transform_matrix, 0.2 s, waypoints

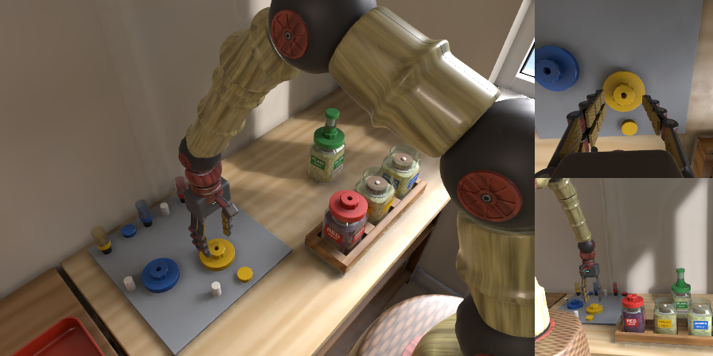R 602 18 90, 0 0 -100, 0 -100 0, 63. Base. Camera 101 336 854, 51 -51 -70, -71 -70 -1
matrix: 1.000 0.001 0.001 0.602 0.001 -1.000 -0.001 0.018 0.001 0.001 -1.000 0.090; gripper: 0.063
base: 0.000 0.000 0.000

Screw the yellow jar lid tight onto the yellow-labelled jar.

matrix: 1.000 -0.006 -0.003 0.602 -0.006 -1.000 0.003 0.018 -0.003 -0.003 -1.000 0.070
base: 0.001 0.000 0.000
